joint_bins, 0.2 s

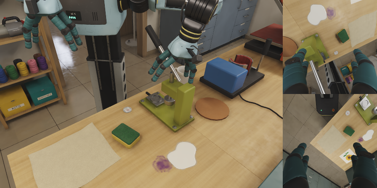R joints 120 -1 -97 61 120 -98 -28, 473 52 388, 0 0 -100, 0 100 0, 112, tips 19 -66 131, 19 66 131, -19 66 131, -19 -66 131. L joints 47 88 -37 106 -74 95 -48, 405 390 260, 1 -26 -96, 38 -89 25, 112, tips 19 66 131, 19 -66 131, -19 -66 131, -19 66 131. Torso joints 792. Camera 971 366 620, -78 -11 -62, -13 99 -1

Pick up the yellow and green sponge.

130 128 126 128 131 129 127 255 128 128 128 128 128 128 128 128 128 128 128 128 211 109 38 126 123 120 156 255 128 128 128 128 128 128 128 128 128 128 128 128 127
